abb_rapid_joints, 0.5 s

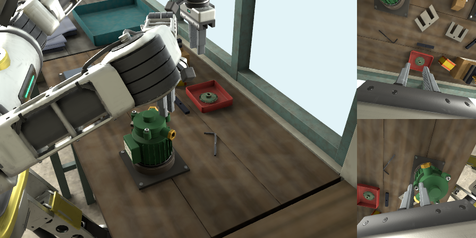R joints 111 -9 -105 81 -65 76 129, 368 122 158, 0 0 -100, -71 -71 0, 15. L joints 123 53 -119 88 109 -89 49, 476 322 216, 0 0 -100, -32 95 0, 34. Torso joints 373. Base. Camera 326 -605 679, 8 79 -60, 99 -12 -3
T_ROB_R: MoveAbsJ [111.5,-9.2,-105.2,81.1,-65.4,76.0,129.4], vmax, fine, tool0;
T_ROB_R: g_MoveTo 14.6;
T_ROB_L: MoveAbsJ [123.1,53.2,-119.0,88.4,109.1,-89.0,48.9], vmax, fine, tool0;
T_ROB_L: g_MoveTo 33.6;
Set_torso [372.7];
Set_base [0.0,0.0,0.0];

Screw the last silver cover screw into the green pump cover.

T_ROB_R: MoveAbsJ [105.8,-8.2,-99.2,80.9,-72.5,81.7,64.1], vmax, fine, tool0;
Set_base [-0.1,0.0,0.0];
